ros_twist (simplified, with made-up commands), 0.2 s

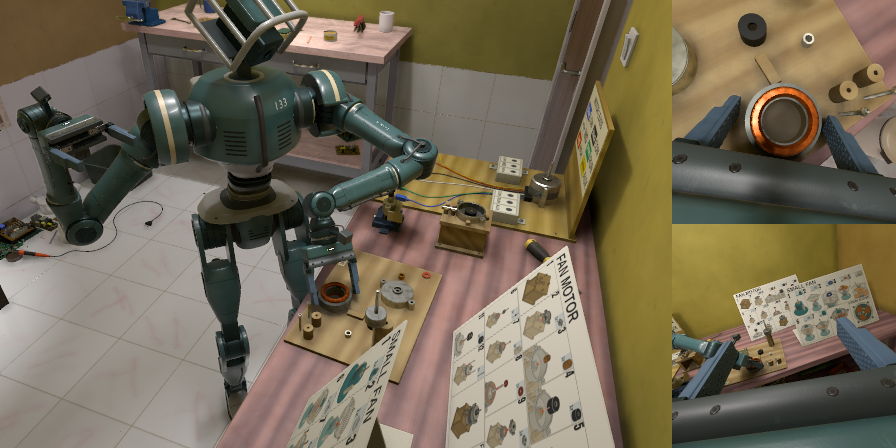R 282 -352 380, 85 53 -7, 53 -85 -2, 110. L 488 44 38, 55 -4 -83, -5 -100 1, 91. Base. Camera 1212 -329 804, -73 37 -57, 44 90 3

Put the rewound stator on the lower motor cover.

right_twist: {linear: {x: 0.000, y: 0.000, z: 0.000}, angular: {x: 0.00, y: 0.00, z: 0.00}}
right_gripper: {position: 0.110}
left_twist: {linear: {x: 0.000, y: 0.000, z: 0.000}, angular: {x: 0.00, y: 0.00, z: 0.00}}
left_gripper: {position: 0.074}
cmd_vel: {linear: {x: 0.000, y: 0.000}, angular: {z: 0.00}}
